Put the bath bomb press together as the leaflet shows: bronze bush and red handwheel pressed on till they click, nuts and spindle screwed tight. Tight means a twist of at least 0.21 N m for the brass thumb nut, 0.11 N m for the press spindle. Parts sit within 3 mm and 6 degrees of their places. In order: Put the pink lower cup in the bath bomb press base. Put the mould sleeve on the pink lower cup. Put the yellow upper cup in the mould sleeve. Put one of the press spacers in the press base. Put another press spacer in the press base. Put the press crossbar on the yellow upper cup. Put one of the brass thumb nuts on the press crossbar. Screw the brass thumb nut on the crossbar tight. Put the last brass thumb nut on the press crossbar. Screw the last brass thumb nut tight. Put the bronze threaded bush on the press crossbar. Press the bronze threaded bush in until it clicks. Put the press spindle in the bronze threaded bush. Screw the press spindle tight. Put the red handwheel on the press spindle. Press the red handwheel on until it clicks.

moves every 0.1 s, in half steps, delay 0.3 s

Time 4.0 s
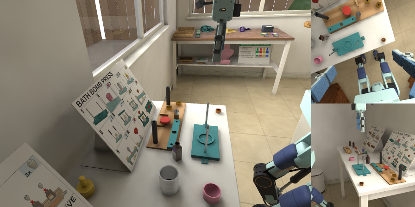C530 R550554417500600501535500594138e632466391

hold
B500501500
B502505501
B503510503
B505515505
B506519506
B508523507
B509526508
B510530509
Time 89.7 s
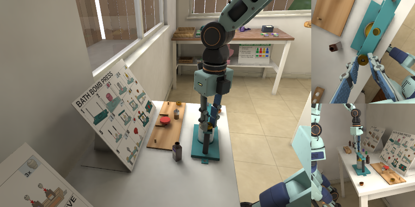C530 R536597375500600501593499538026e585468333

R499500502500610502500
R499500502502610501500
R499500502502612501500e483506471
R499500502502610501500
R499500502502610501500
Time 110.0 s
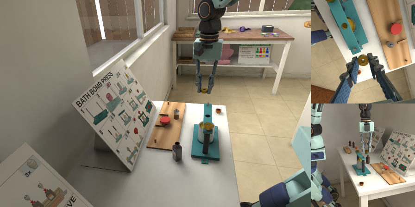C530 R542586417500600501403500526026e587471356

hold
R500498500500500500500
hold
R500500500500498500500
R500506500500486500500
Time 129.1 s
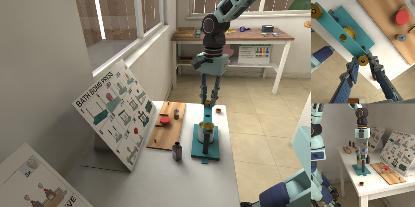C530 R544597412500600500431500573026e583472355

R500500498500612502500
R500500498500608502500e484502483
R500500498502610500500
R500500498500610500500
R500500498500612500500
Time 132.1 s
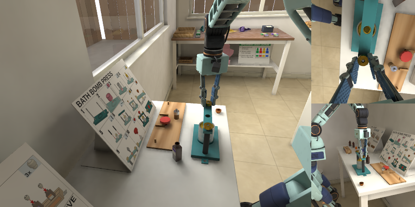C530 R544597412500600500401500483028e545491331

R500500500500454500500
R500500500500412500500
R500500500500392498500
R500500500500392498500
R498500499500390500500
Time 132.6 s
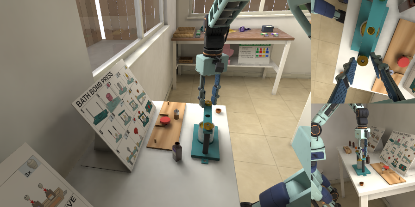C530 R544597412500600500408501460040e546489332

R500498500500390500500
R502498500500392500500
R500500500500388500500
R500500498500392498500
R500500498500390498500
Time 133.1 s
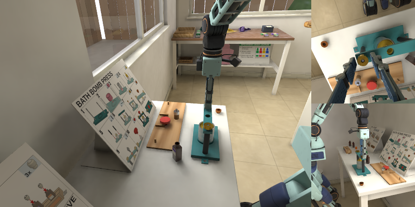C530 R544597412501600501489501401040e558481338

R500500500498390500500
R500500500498390500500e525490519
R500498500500392500500
R500500498500390500500
R502500500500392498500
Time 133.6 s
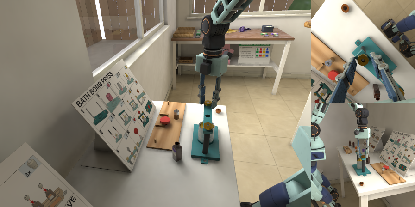C530 R544597412501600501580500440040e568475344

R502500501500390498500
R500500500498390500500
R500500500498392500500
R500500500500390500500
R500498500500388500500
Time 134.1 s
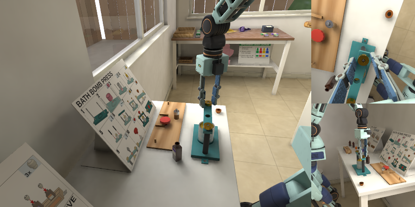C530 R544597411500600501592499539040e574473348

R500500500500388500500
R500500502500390500500
R500500502500392498500
R500500500500392498500
R500500500500390500500
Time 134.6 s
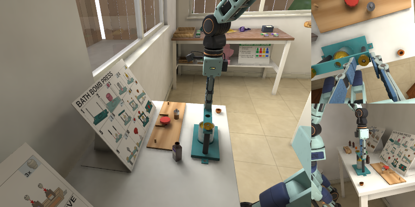C530 R544597411500600501512499599040e580472352

R500500500500390500500
R500500500500390500500
R500500502500392500500
R500500502500392500500
R500500500500396498500
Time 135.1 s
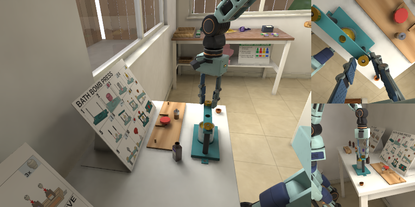C530 R544597412500600501420500560040e583472355

R498500499500434498500
R500500500
hold
R500500500500502502460
Re495500495
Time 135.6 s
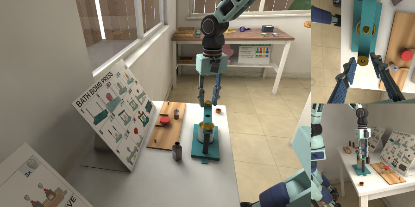C530 R544597412501600501401501484040e586472358

R500500500498500500500
hold
hold
hold
hold
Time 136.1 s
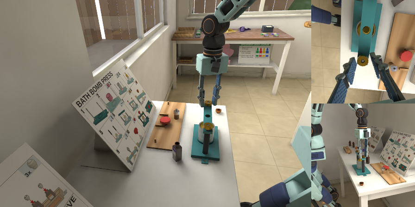C530 R544597412500600500401500485040e585472357

hold
hold
hold
R500500500502508500500
R500500500502546500500
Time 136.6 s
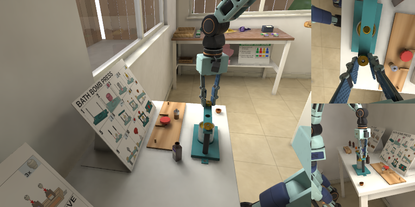C530 R544597412500600500401500485026e585472358

R500500500500588500500
R500500500500606500500
R500500500500610500500
R500500500500610500500
R500500498500612500500
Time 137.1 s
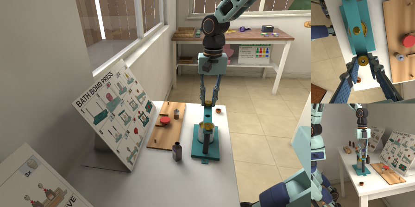C530 R544597412500600500404500529026e584472357

R500500498502610500500
R500500498502612500500
R500500498500610502500
R500500498500610502500
R500500498502612501500
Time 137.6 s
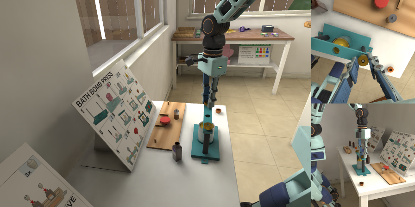C530 R544597412501600501477500597026e581472354

R500500498502610500500
R500500498500610500500
R500500498500610500500e477506481
R500500498500610500500
R500500498500612500500
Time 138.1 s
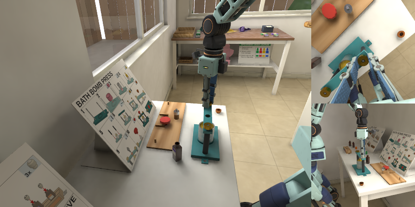C530 R544597412500600501573499568026e578473351

R500500498500610500500
R498500499502612500500
R498500499502612500500
R498500499500612502500
R498500499500610502500
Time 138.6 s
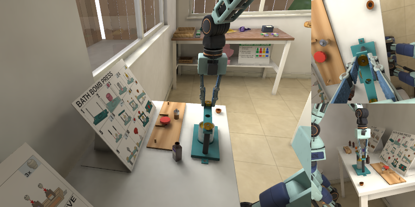C530 R544597412501600501596500472026e571474346

R498500499500610502500
R498500499502610500500e461520475
R498500499502610500500
R498500499502610501500
R498500500502610501500
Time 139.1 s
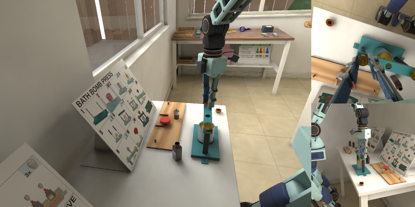C530 R544597412501600500523500403026e564478342

R500500500502610500500
R500500500500612500500
R500500500500612500500
R500500500502602500500e455540476
R500500500502562500500
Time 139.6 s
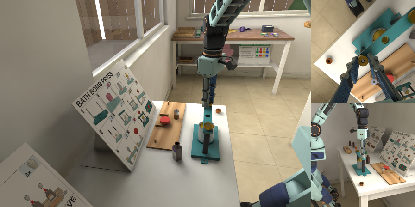C530 R544597412501600500427501431026e553484335

R500500500500524500500
hold
hold
R500500500500500500511
hold
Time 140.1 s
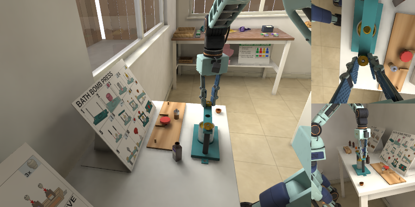C530 R544597412500600500401500484026e545491331

hold
hold
R500498500
R500496500
R500494500500480500500
R500496500500444500500
